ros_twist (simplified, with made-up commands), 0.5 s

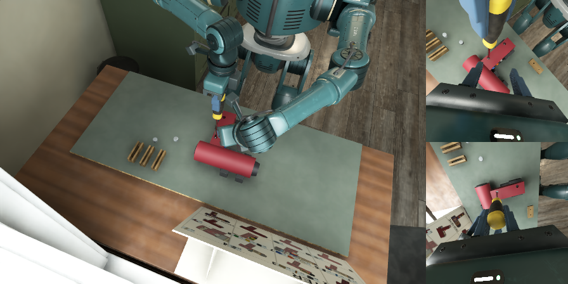R 489 -47 235, 0 -1 -100, -100 2 0, 28. L 519 7 170, -49 -36 -79, -60 80 0, 60. Base. Camera 973 99 839, -51 -16 -85, -36 93 3

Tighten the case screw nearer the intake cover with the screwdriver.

right_twist: {linear: {x: -0.003, y: 0.000, z: 0.000}, angular: {x: -0.02, y: 0.01, z: 1.42}}
right_gripper: {position: 0.019}
left_twist: {linear: {x: 0.000, y: 0.000, z: 0.000}, angular: {x: 0.00, y: 0.00, z: 0.00}}
left_gripper: {position: 0.060}
cmd_vel: {linear: {x: 0.000, y: 0.000}, angular: {z: 0.000}}
